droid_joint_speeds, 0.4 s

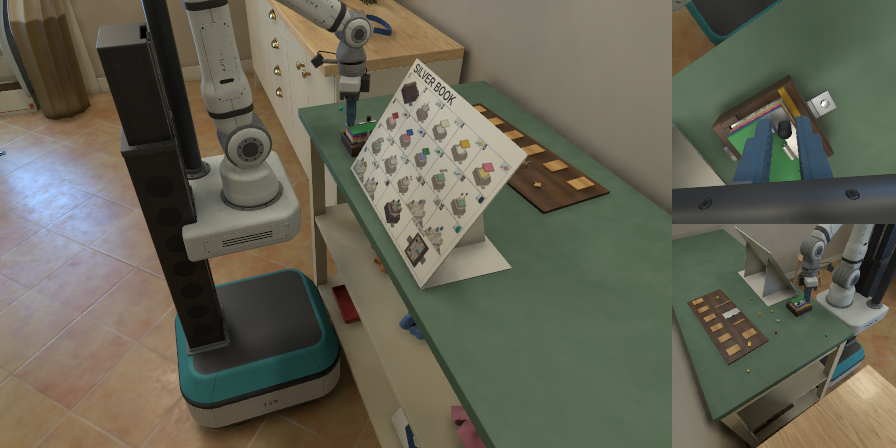R joints -5 -11 136 0 55 -149, 346 25 926, 1 0 -100, 44 90 0, 19. Torso joints 359. Base. Camera -38 -1033 1506, 23 73 -64, 95 -31 -1

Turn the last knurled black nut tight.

[-0.01, 0.00, 0.00, -0.01, 0.00, -0.54, 0.83, 0.000, 0.000, 0.000, 0.000]
